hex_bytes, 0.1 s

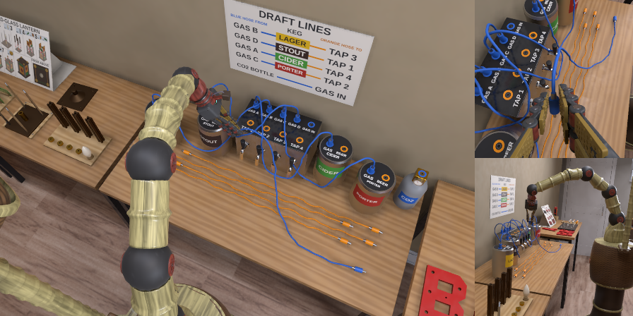R -71 1126 822, 51 86 -7, -12 0 -99, 17. Base. Camera 2242, -5 85 53, 100 6 0

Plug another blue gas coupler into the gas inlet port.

95D7A985888A91E74FFFF800800800
